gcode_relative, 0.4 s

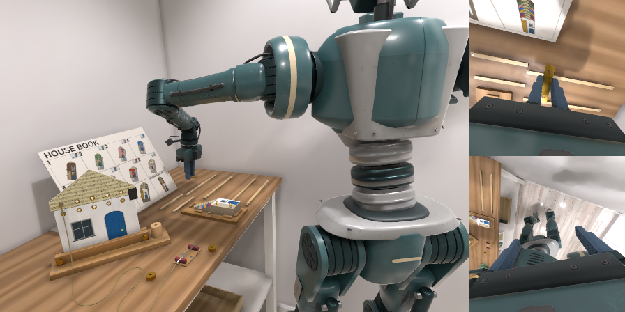R 251 -131 477, 0 0 -100, 0 -100 0, 110. L 469 490 74, 6 8 -99, 86 -52 1, 17. Base. Camera -575 378 438, 96 -7 -27, -9 -99 -5

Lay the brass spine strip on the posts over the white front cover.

T2 G91 G1 X-8.4 Y-79.9 Z7.2 A1.9 B-1.4 C-3.5 S9.9
